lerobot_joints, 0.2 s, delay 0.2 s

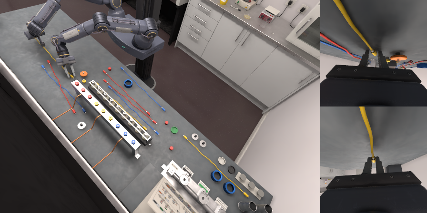R joints 8 68 6 52 -76 76 -63, 644 -397 45, 0 -71 -71, 100 0 0, 11. L joints -26 87 -1 41 -63 82 -58, 640 51 17, 24 67 -71, -94 33 0, 26. Torso joints 521. Base. Camera 905 904 956, -49 -24 -84, -67 72 18
{"right_j1.pos": 7.7, "right_j2.pos": 68.2, "right_j3.pos": 6.4, "right_j4.pos": 52.2, "right_j5.pos": -75.8, "right_j6.pos": 76.3, "right_j7.pos": -62.8, "right_grip.pos": 10, "left_j1.pos": -26.2, "left_j2.pos": 86.8, "left_j3.pos": -0.6, "left_j4.pos": 41.3, "left_j5.pos": -62.7, "left_j6.pos": 81.9, "left_j7.pos": -58.5, "left_grip.pos": 24, "t1.pos": 520.7, "forward.pos": 0.0, "left.pos": 0.0, "turn_left.pos": 0.0}

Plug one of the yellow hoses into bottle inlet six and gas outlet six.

{"right_j1.pos": 7.7, "right_j2.pos": 68.2, "right_j3.pos": 6.4, "right_j4.pos": 52.2, "right_j5.pos": -75.7, "right_j6.pos": 76.3, "right_j7.pos": -62.8, "right_grip.pos": 0, "left_j1.pos": -26.2, "left_j2.pos": 86.8, "left_j3.pos": -0.6, "left_j4.pos": 41.3, "left_j5.pos": -62.7, "left_j6.pos": 81.9, "left_j7.pos": -58.5, "left_grip.pos": 0, "t1.pos": 520.7, "forward.pos": 0.1, "left.pos": 0.1, "turn_left.pos": 0.0}
